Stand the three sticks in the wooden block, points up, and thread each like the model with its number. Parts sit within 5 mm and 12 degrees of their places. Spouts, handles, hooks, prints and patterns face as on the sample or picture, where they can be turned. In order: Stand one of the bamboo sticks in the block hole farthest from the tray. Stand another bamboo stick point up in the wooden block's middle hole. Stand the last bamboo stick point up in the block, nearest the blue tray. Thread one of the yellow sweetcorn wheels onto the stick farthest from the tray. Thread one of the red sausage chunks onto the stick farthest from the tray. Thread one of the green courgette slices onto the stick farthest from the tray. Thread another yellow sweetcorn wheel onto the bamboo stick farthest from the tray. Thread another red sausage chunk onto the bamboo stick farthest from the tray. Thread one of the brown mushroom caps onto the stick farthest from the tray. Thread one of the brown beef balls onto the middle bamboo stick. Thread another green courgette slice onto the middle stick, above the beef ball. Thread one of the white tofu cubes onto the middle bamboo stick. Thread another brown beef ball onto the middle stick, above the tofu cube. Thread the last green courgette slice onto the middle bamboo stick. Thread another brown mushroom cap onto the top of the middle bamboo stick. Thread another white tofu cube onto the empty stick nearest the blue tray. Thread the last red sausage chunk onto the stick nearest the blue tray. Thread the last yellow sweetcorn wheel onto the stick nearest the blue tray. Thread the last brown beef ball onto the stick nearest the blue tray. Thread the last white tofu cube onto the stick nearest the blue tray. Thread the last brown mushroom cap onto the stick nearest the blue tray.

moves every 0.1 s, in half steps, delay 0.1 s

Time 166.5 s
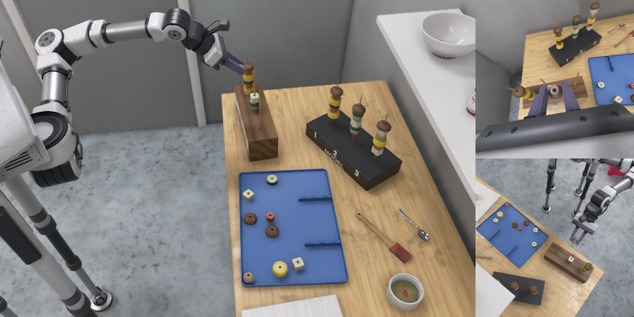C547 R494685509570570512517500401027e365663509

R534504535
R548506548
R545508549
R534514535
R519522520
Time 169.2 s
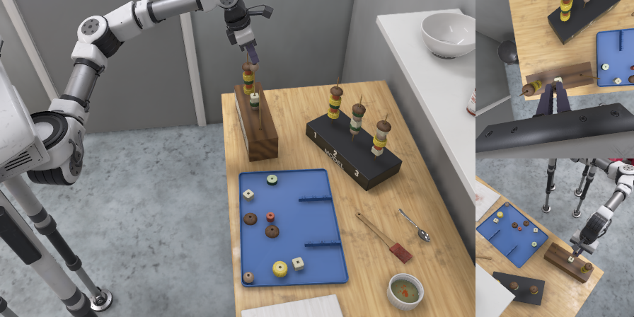C547 R503687520524597504517500401008e403652503

R500504500495500538500
R500506500496500532500
R500516498498500520500
R500530500498500510500
R498540502
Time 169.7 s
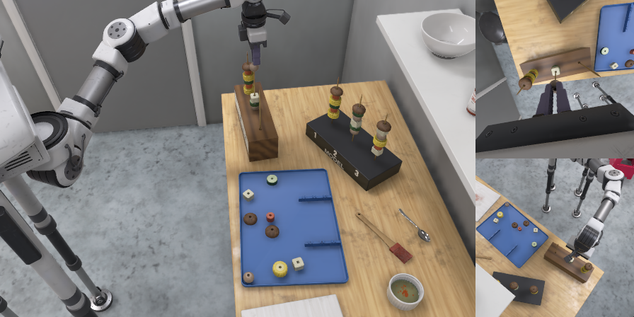C547 R503690520501600500517500401008e418652498

R500540500
R500532500
hold
hold
hold
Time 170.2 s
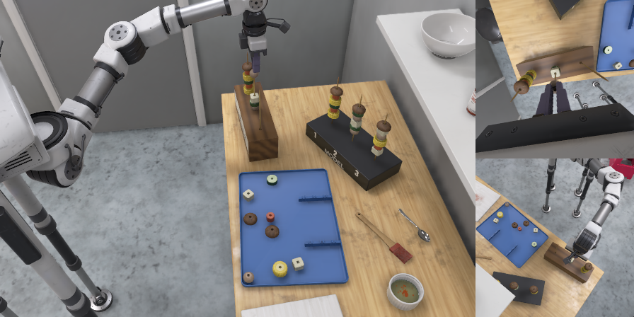C547 R503695520501600500516500401008e417655499

R502518502502500490500
R500532502504500478500
R498546502506500469500
R498550500505500462500
R500552498506500460500
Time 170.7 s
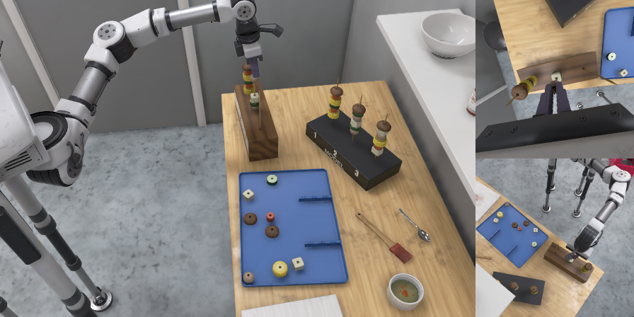C547 R503701520519598504516501401008e404658505

R502550498506500458500
R502544498505500462500
R502538498504500466500
R502530498503500472500
R500524498502500478500
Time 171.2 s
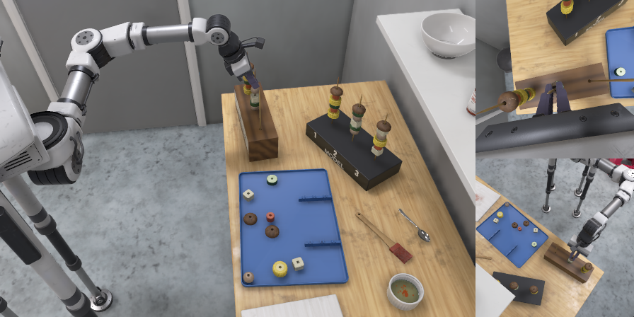C547 R503711520547588509517501401008e386667511

R500516498501500486500
hold
hold
hold
R498498500
R490490498
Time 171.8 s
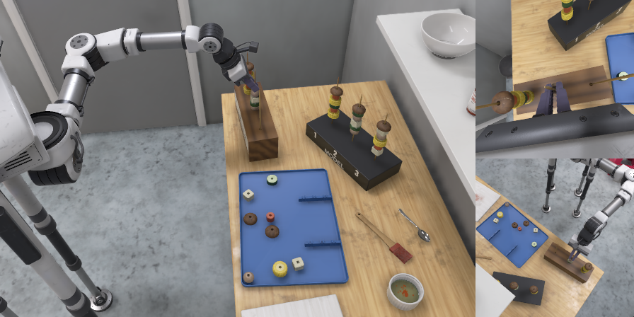C547 R503712520552585509517500401008e383669512

R471478490
R454470477500496498536
R455488451503486494500
R468514421505476493500
R482534401504470491500
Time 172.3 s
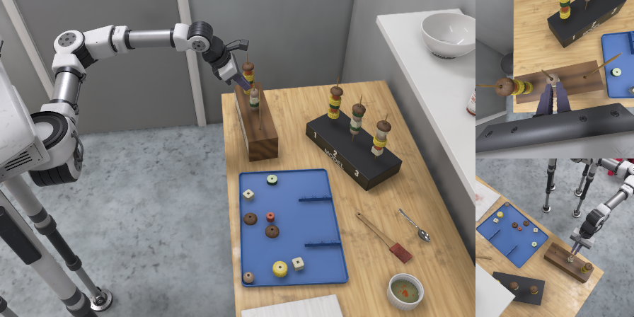C547 R495709513554583514523501403012e373664510

R489540398504468491500
R497544400504466491500e543492500
R503546401506466491500e571500501
R518552406504468491500e598510498
R531558414504470491500
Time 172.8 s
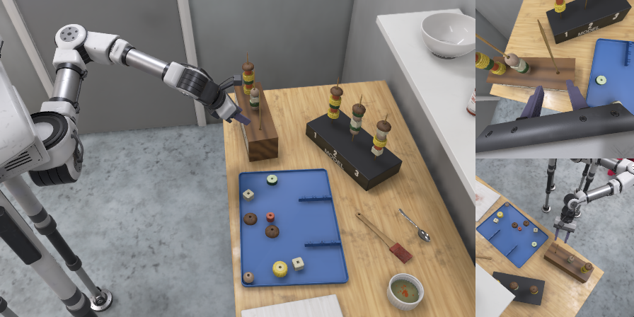C547 R494719487554577533549502413044e386661510

R547564424504472491500
R558564432504474491500
R563564437503476493500
R562564441503478494500
R554554451503480494500
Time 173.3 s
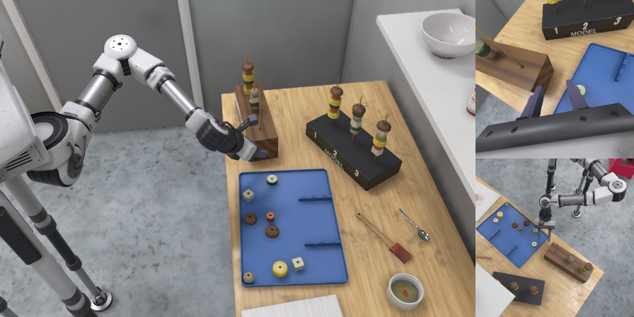C547 R508735469550572547568500427044e420673503

R542542463503484494500
R522522480
R508508491
hold
hold
